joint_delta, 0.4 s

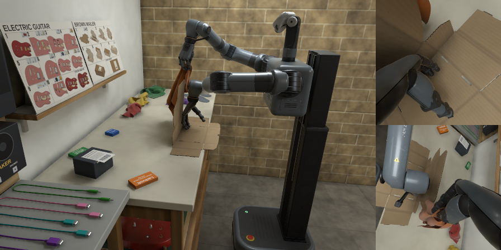R joints 85 58 -47 101 94 -103 -4, 553 -146 1194, -5 -47 -88, 44 78 -44, 0, tips 9 47 121, 24 48 124, 6 57 128, -13 48 121. L joints 88 27 -91 92 82 -71 72, 503 -83 883, -48 13 -87, -85 18 50, 90, tips 16 6 123, 28 -100 124, 6 -100 124, -17 -99 121. Torso joints 646. Base. Camera 402 1430 1465, 9 -93 -37, -99 -10 2

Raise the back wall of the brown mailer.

R527501486482516498496501t512528484i498480490m500482491r500500500 L492487496477516494484506t500500500i502483495m500496501 T499
